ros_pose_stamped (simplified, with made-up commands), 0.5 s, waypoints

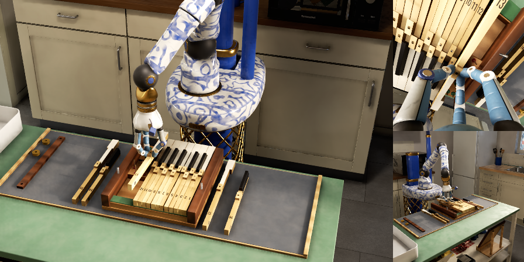R 487 -44 115, 11 5 -99, -2 -100 -5, 6, tips 0 -15 146, 5 8 143, -5 8 142. Base. Camera 1909 507 1197, -80 -23 -55, -27 96 1
pose: {position: {x: 0.4873, y: -0.0437, z: 0.1152}, orientation: {x: -0.998, y: 0.009, z: -0.057, w: 0.023}}
gripper: {position: 0.0062}
thumb: {thumb_x: 0.0000, thumb_y: -0.0146, thumb_z: 0.1462}
index: {index_x: 0.0053, index_y: 0.0078, index_z: 0.1430}
middle: {middle_x: -0.0050, middle_y: 0.0079, middle_z: 0.1425}
base: {forward: 0.0000, left: 0.0000, turn_left: 0.000}

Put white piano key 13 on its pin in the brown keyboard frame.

pose: {position: {x: 0.4868, y: -0.0437, z: 0.1093}, orientation: {x: -0.998, y: 0.009, z: -0.058, w: 0.023}}
gripper: {position: 0.0147}
thumb: {thumb_x: 0.0000, thumb_y: 0.0110, thumb_z: 0.1305}
index: {index_x: -0.0157, index_y: -0.0087, index_z: 0.1248}
middle: {middle_x: 0.0150, middle_y: -0.0085, middle_z: 0.1253}
base: {forward: 0.0001, left: 0.0000, turn_left: 0.000}
